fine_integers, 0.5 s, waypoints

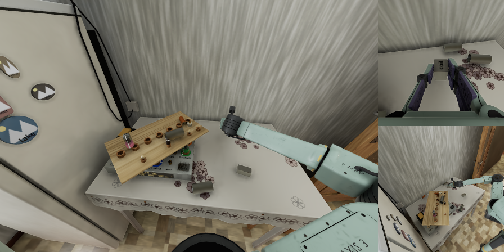R 844 20 134, 81 7 -58, 9 -100 0, 31. Base. Head 20 38. Camera 237 30 565, 74 27 -62, 34 -94 0
84428,2018,13416,-27548,-1187,-14182,3080,0,0,0,3502,6628

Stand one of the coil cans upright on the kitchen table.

84355,2000,7819,-27562,-1157,-14157,2055,18,33,10,3510,6628
